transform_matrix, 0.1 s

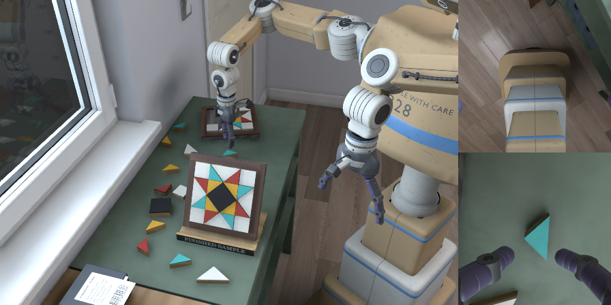R 219 -562 889, 0 0 -100, 43 90 0, 36, tips 0 -26 146, 0 26 146. L 346 -11 1073, 0 0 -100, 0 -100 0, 126, tips 0 75 146, 0 -74 147. Base. Camera 985 342 1730, -52 -61 -60, -75 66 -3
right matrix: -0.901 0.435 0.001 0.219 0.435 0.901 -0.001 -0.562 -0.002 -0.001 -1.000 0.889; gripper: 0.036; thumb: 0.000 -0.026 0.146; index: 0.000 0.026 0.146
left matrix: 1.000 0.000 -0.001 0.346 0.000 -1.000 0.001 -0.011 -0.001 -0.001 -1.000 1.073; gripper: 0.126; thumb: 0.000 0.075 0.146; index: 0.000 -0.074 0.147
base: 0.000 0.000 0.000

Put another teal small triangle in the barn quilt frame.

right matrix: -0.901 0.434 0.002 0.219 0.434 0.901 -0.001 -0.562 -0.002 0.000 -1.000 0.885; gripper: 0.035; thumb: 0.000 -0.024 0.146; index: 0.000 0.024 0.146
left matrix: 1.000 0.000 0.000 0.347 0.000 -1.000 0.000 -0.011 0.000 0.000 -1.000 1.073
